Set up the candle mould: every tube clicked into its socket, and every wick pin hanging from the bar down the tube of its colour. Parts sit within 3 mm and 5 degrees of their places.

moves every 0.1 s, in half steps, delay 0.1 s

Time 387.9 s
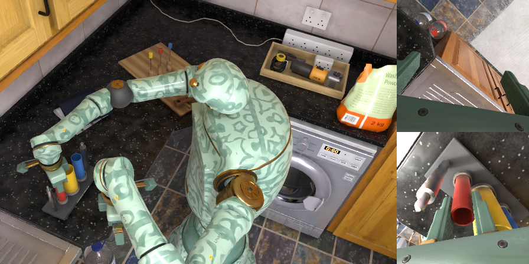C548 R408790435500600500446500584025e454732490 L468745379500600499514500401110e510707324

hold
R501510502
R500498500500500500500
R500496500
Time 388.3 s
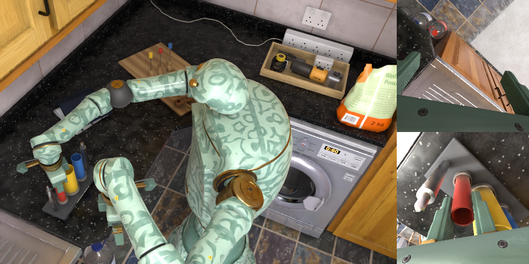C548 R408790435500600500446500584025e454732491 L467745378500600500514500401110e510707324

hold
hold
hold
R500496500500500500510
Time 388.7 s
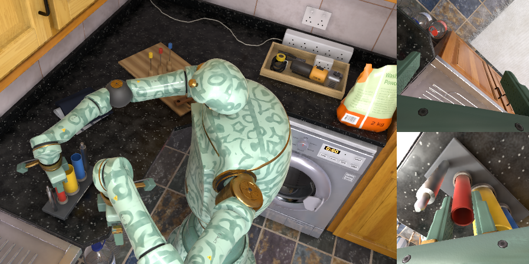C548 R408790435500600500446500584025e453732491 L467745378500600500514500401110e510707324

hold
R503492501
R501464502
R501434506
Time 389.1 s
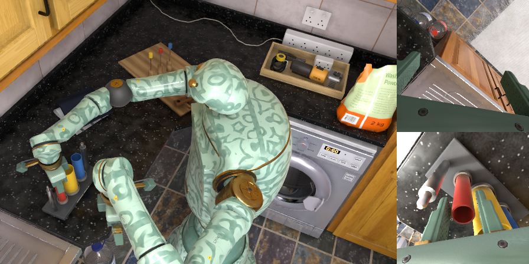C548 R407786435500600500446500584035e453730491 L467745378500600500514500401110e510707324

R512424525500498500500e491464537
R523432549500496500503
R532450576500496500500
R540468594501496497500
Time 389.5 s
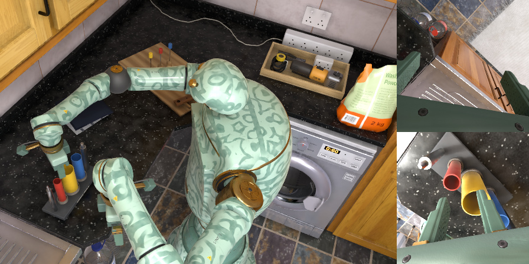C548 R411772444499600500444500583038e451722505 L467745378500600500514500401110e510707324

R543482602501496497500
R544490604501496497500
R546494605501496497500
R546496605501494497504
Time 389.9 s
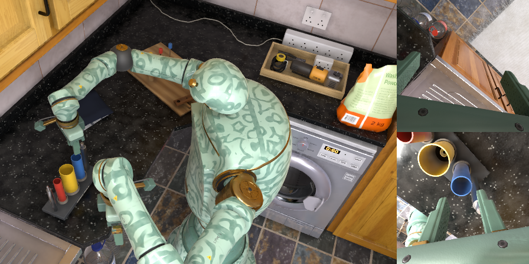C548 R420769467499600500442500581038e454721531 L467745378500600500514500401110e510707324

R544498606501494497500
R544498606501496497500
R544500606501496497500
R544500606501494497503
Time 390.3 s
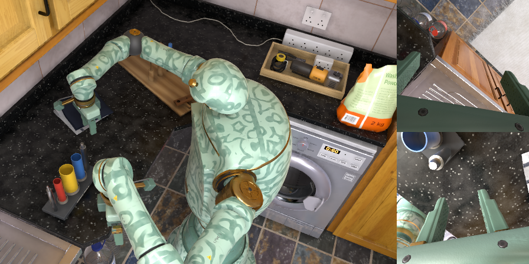C548 R428769486500600500439500579042e461721547 L467745378500600500514500401110e510707324

R544500604
R544500604502496499500
R544500606502494499500
R544500606501494497503
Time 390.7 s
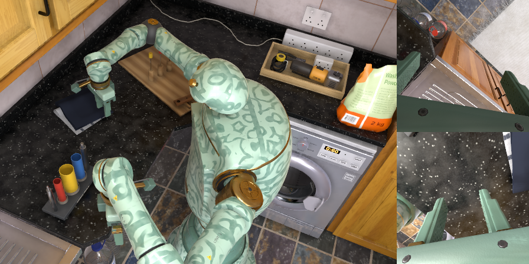C548 R437769509500600500436500577045e475721566 L467745378500600500514500401110e510707324

R544502604499496498500
R544502604500496500500
R544502606502496499500
R546504605502494499503
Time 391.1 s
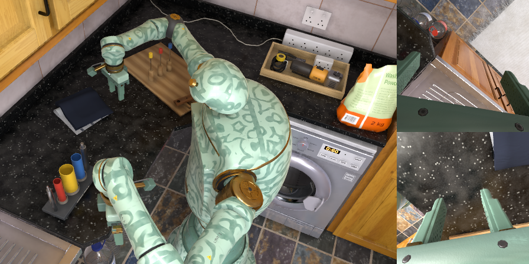C548 R446769531499600500433500575048e495723580 L467745379500600500514500401110e510707324

R550506600
R555506600502496499500
R558506598502494499500
R562510596501494497503
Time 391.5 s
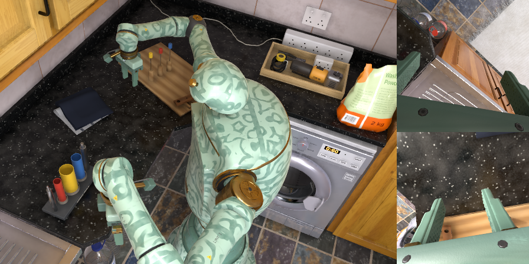C548 R457770553499600500431500572051e517727587 L467745379500600500514500401110e510707324

R566514591501496497500
R572516586502496499500e598518494
R580518579502496499500
R585522571500496500503
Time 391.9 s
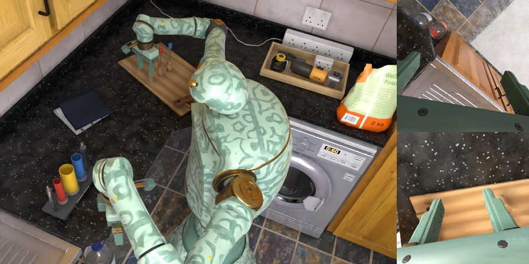C548 R471773572500600500428500570054e538730588 L467745379500600500514500401110e510707324

R585526564500496500500
R582530555502496499500e584506470
R570534545502496499500e571512471
R555536535502496499500
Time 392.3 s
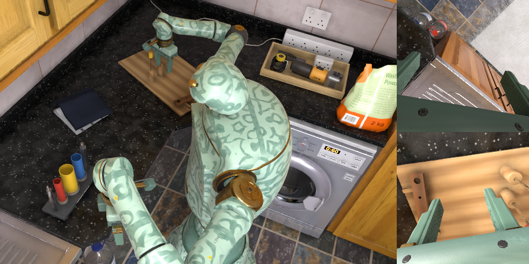C548 R490780586500600500426500567057e562732581 L467745378500600500514500401110e510707324

R537536525
R522534515
R510520506500500500500
R503506501
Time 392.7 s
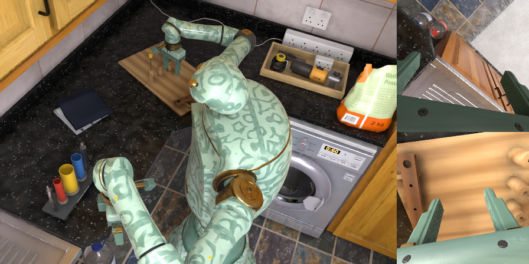C548 R496787590500600500425500566057e567733578 L467745379500600500514500401110e510707324

hold
hold
B500501499
B502507490
B507517473
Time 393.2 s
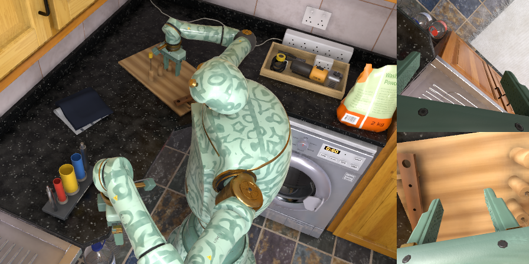C548 R496787590500600500425500566057e567733578 L467745379500600499514499401110e510707324

B511528455
B514535444
B516539439
B516537441
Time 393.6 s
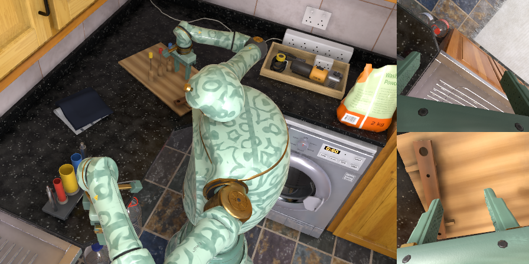C548 R510787584500600500433500575057e579733564 L456745378500600499503499400110e492707319

B513531450
B508522466
B504510484
hold
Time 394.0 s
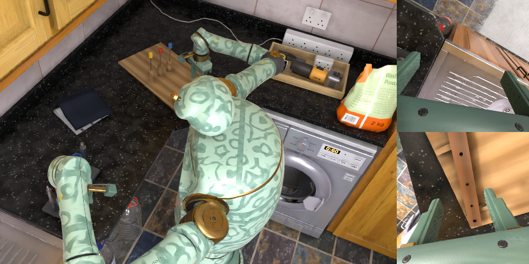C548 R525786575500600500445500584057e591733545 L442745378500600500488500401110e469707315

hold
hold
hold
hold
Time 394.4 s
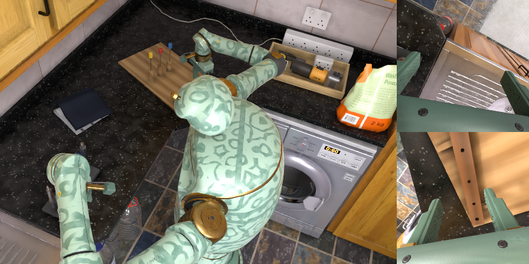C548 R526787575500600500446500584057e592733545 L442745379500600500487499401110e468707315

hold
hold
R500524504
R500548507500500500494
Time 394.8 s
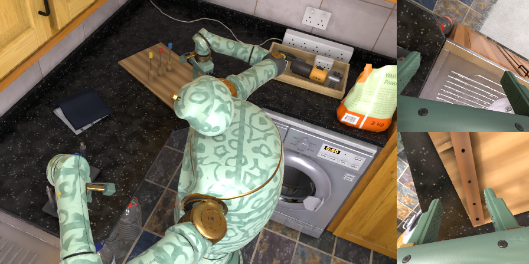C548 R526787575500600500446500584057e592734545 L442745379500600500487500401110e468707315

R500566512e495526503
R499574514500500500495e493536504
R500570512
R500560507501502502500
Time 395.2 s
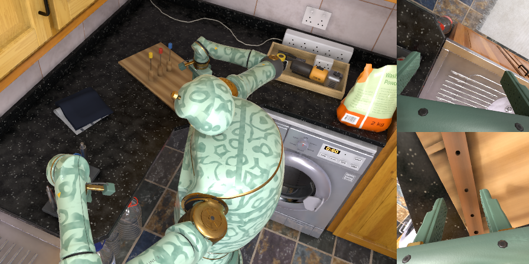C548 R526800577501600500446500584046e590738545 L442745379499600500487500401110e468707315

R499544503
R500532500
R500516500
R500504500500500500497
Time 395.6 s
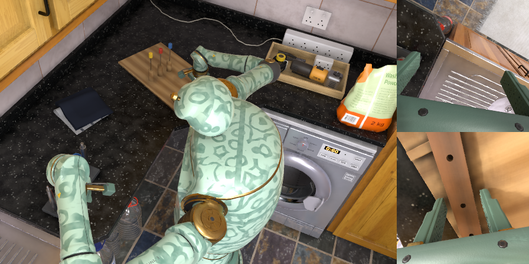C548 R526811578500600500447500585046e589742546 L442745379500600500487500401110e468707315

hold
R502498499500500500460
R500498500500500500460
R500498500500500500490
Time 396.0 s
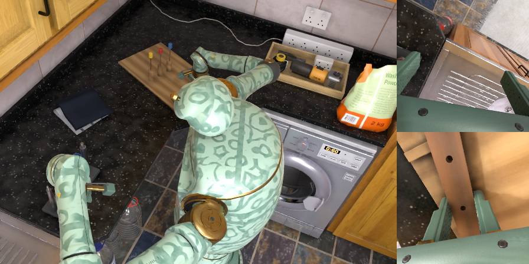C548 R526811578500600500447500585029e589742546 L442745379500600500487500401110e468707315

R500500500500500500490
R499496498500500500490
R494474497500504500500e502500499
R483452491500510500500
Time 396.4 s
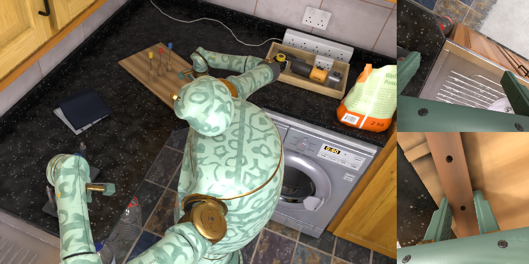C548 R525811578500600500447500585029e589742546 L442745379500600500487500401110e468707315

R461444481500522500500
R439446470500532500500
R427452466500538500500e455502535
R422458464500538500500e446506538
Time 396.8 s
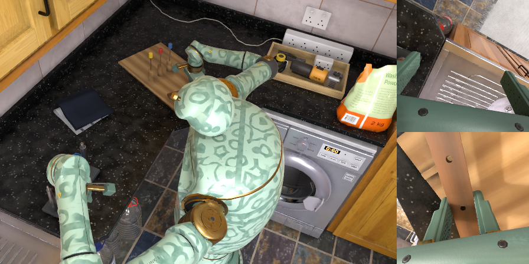C548 R518800574500600500460500592029e585740549 L442745379500600500487500401110e468707315

R421462462498538501500e440504539
R422464460498538501500e435494540
R421464458500538500500e430494538
R421466455500538500500
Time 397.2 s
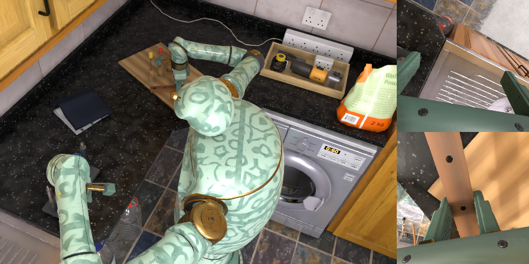C548 R499791565500600500492500600029e568740559 L442745379500600500487499401110e468707315

R426468450500538500500
R428470447500538500500
R430470443500538500500
R432472438498538501500
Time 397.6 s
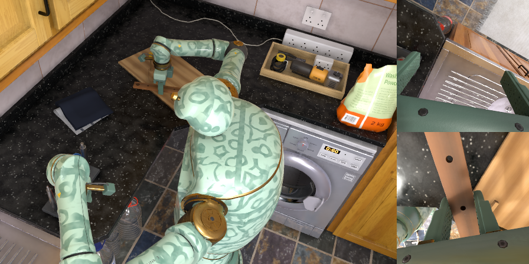C548 R482784554501600501520499598029e551734566 L442745379500600499487499401110e468707315

R436474433499538503500
R443478436499534503500
R466486457498522501500
hold
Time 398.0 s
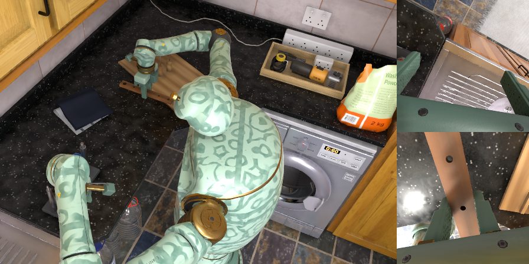C548 R470779542500600501543499590029e538726567 L442745379500600499487499401110e468707315

R500500500
hold
R497498495500502500500
R478492466500516500500
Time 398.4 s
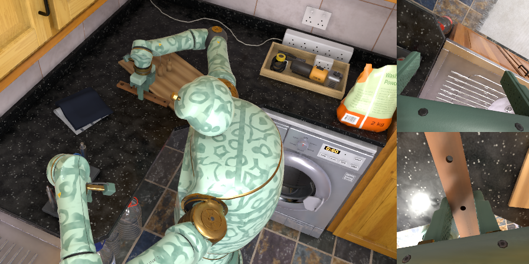C548 R469779540500600500546500589029e536724567 L442745379500600500487499401110e468707315

R460486438500530500500e430458490
R449482423502536499500e413450485
R449480419500538500500e415456480
R451482418498538501500
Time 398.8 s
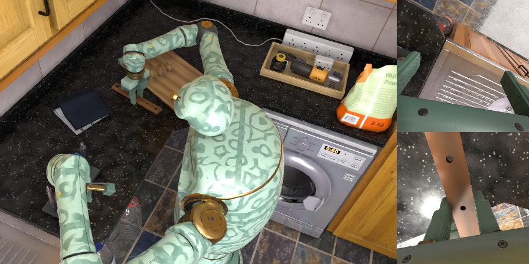C548 R462776529501600501562499579029e523717565 L442745379500600500487499401110e468707315

R450482420499538503500
R452482419501538502500
R451482418500538500500
R451484418498538501500
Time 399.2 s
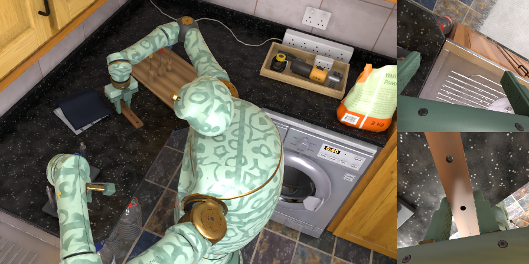C548 R451773511500600501581499558029e505711558 L442745379500600499487499401110e468707315

R451484418498538501500
R450484420499538503500
R452484419499538503500e433488439
R451482418500538500500e437486435
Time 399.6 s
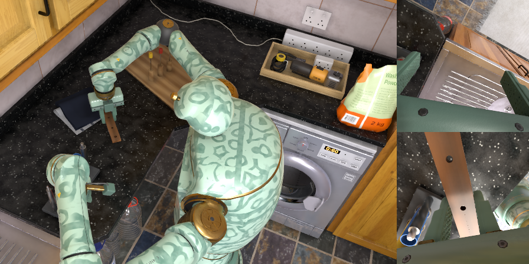C548 R439769491500600500595500530029e485707544 L442745379500600499487499401110e468707315

R451482418500538500500e438490427
R452486419499538503500
R450486420499538503500
R452490419498538501500
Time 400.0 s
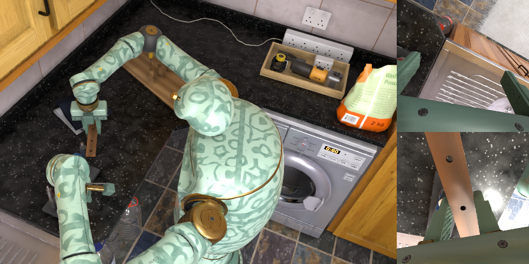C548 R430766475500600500600500505029e475706532 L442745379500600500487499401110e468707315

R451494418499538503500
R451502422501536502500
R454508427501534502500
R464520442499528503500
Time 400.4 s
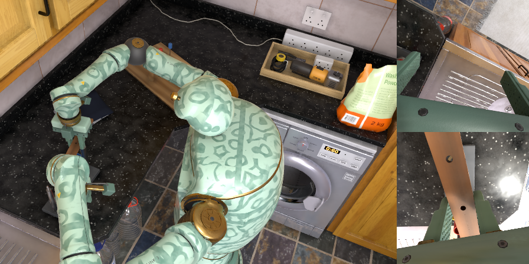C548 R418765456501600500597499474029e464708509 L442745379500600499487499401110e468707315

R474530459499522503500
R486532480
R494528494
R500516500
